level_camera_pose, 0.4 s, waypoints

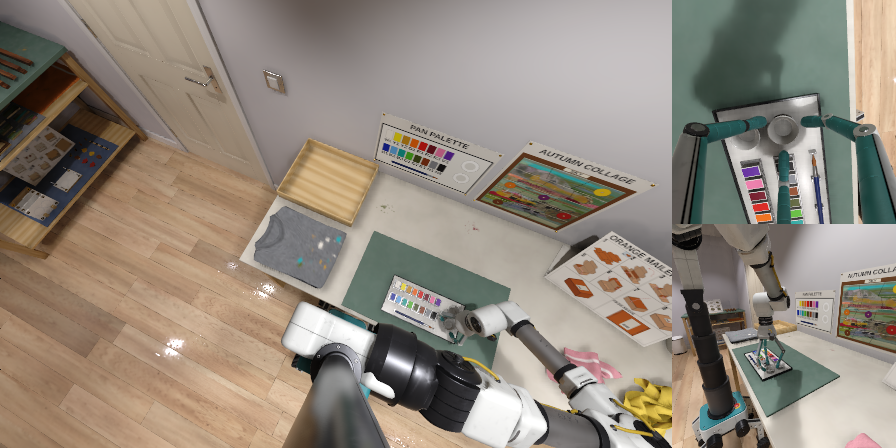R 440 1191 43, 0 100 0, -90 0 -43, 53, tips 0 -34 199, 28 16 199, -28 16 199. Base. Camera 2038, -1 93 36, 100 1 0
R610798261500600500410500457053t500500500i500500500m500500500 B500500500

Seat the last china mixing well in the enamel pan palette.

R613793260500600500410500457070t500492500i508504500m493503500
